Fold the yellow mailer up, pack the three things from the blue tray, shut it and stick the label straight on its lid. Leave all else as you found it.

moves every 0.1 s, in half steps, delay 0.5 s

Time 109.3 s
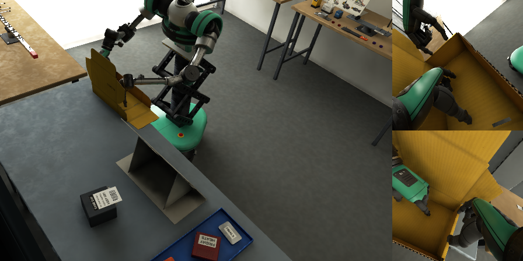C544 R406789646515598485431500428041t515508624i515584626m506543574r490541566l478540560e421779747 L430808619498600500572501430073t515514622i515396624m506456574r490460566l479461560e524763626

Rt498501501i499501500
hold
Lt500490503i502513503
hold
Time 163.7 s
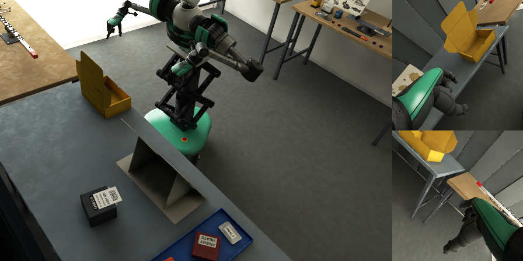C544 R402794756488598483443479421072t515488623i515605623m506543574r490541566l479539559e498774801 L510757598500600499594500533041t515492625i514415625m506457574r490460566l478461559e608745622

B507560483
B508563482
B508565481
B508566481
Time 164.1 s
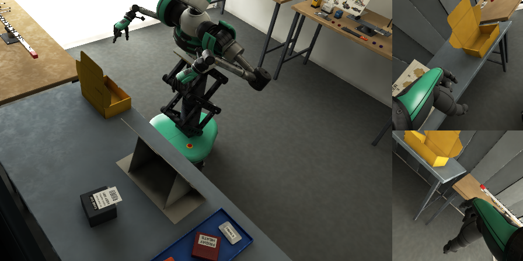C544 R414793747488598483440479423072t515488623i515605623m506543574r490541566l479539559e509774790 L517757585500600500595500530041t515492625i514415625m506457574r490460566l478461559e614745608

B508567481
L500500500 B509568481
B509569480
B509569480
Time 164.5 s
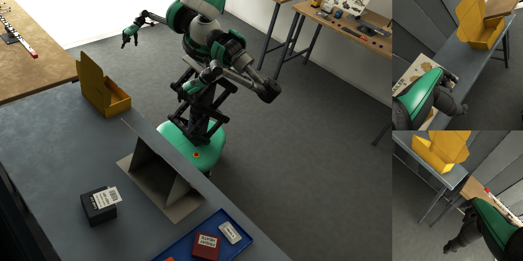C544 R431793732487598484436479426072t515488623i515605623m506543574r490541566l479539559e528774772 L525757566500600500597500525041t515492625i514415625m506457574r490460566l478461559e624745585

B508569480
B508568481
B508567481
B508565481
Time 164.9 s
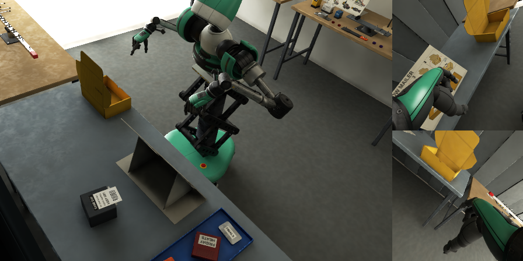C544 R448793715486598485432479429072t515488623i515605623m506543574r490541566l479539559e547774749 L533757543500600500598500520041t515492625i514415625m506457574r490460566l478461559e633745557

B508563482
B508560483
B507558484
B506554484
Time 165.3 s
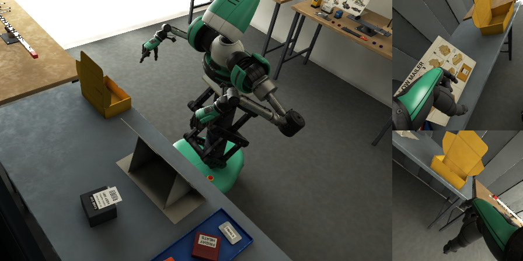C544 R465793696485598486428479433072t515488623i515605623m506543574r490541566l479539559e566774725 L540757520500600500599500514041t515492625i514415625m506457574r490460566l478461559e640745529

B506551485
B506547486
B505543488
B505539489
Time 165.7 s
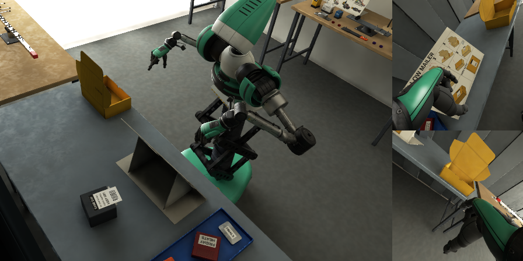C544 R479793679485598486425479437072t515488623i515605623m506543574r490541566l479539559e581774702 L545757499500600500600500509041t515492625i514415625m506457574r490460566l478461559e646745502

B504534490
B503529492
B502524493
B502519495
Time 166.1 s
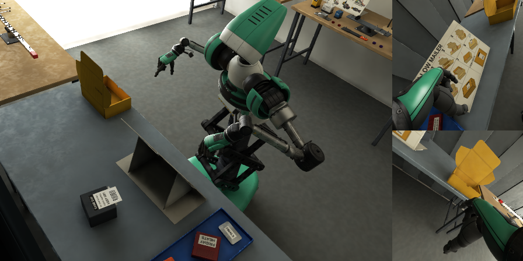C544 R490793664484598487422479440072t515488623i515605623m506543574r490541566l479539559e593774683 L549757482500600500600500505041t515492625i514415625m506457574r490460566l478461559e649745480

B502513496
B501508498
hold
hold
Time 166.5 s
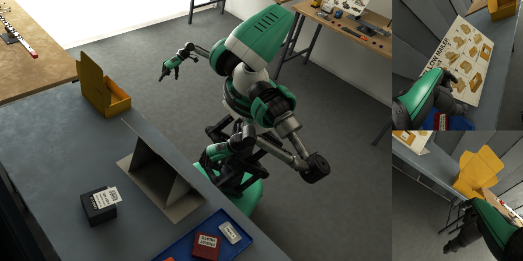C544 R497793654484598488421480442072t515488623i515605623m506543574r490541566l479539559e601774669 L551757471500600500600500502041t515492625i514415625m506457574r490460566l478461559e651745465

hold
hold
hold
hold
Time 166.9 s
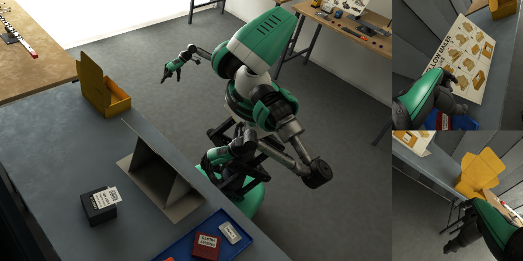C544 R499793651484598488420480443072t515488623i515605623m506543574r490541566l479539559e604774664 L551757467500600500600500501041t515492625i514415625m506457574r490460566l478461559e652745459

hold
hold
hold
hold
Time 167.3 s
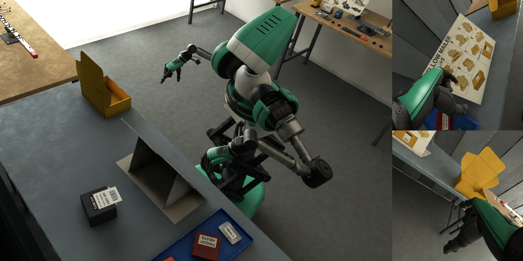C544 R499793651484598488420479443072t515488623i515605623m506543574r490541566l479539559e604774663 L551757467500600500600500501041t515492625i514415625m506457574r490460566l478461559e652745459

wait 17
Lt500502500i501496500m500499501
Lt500513500i502484497m499494515r499500504l500500502
Lt500529494i503472491m498469536r498488532l501501516
Lt500537485i505465485m498441537r495452548l497477542
Lt500530482m499429518r498422535l492434536
Lt500517487i503483490m500442497r499425506l489416504
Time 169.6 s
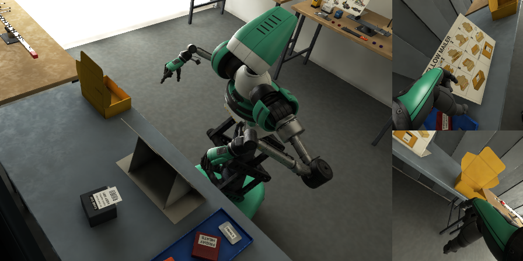C544 R499793651484598488420479443072t515488623i515605623m506543574r490541566l479539559e604774664 L551757467500600500600500501041t515492625i514415625m506457574r490460566l478461559e652745459

Lr502461493l491439482
Lt500502498r501484492l499478485
Lr500492495l502495494
Ll502497497
